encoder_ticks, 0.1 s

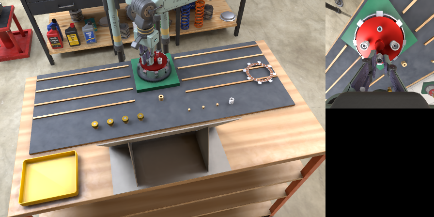R joints -68 113 64 125 56 96 -19, 558 -19 125, 0 0 -100, 71 71 0, 16. Torso joints 563. Base. Camera 1438 -110 926, -60 10 -79, 20 98 -3
1274,3336,2780,3474,2691,3135,1827,16,563,0,0,2048

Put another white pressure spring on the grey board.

1274,3339,2774,3468,2685,3140,1829,11,563,0,0,2048
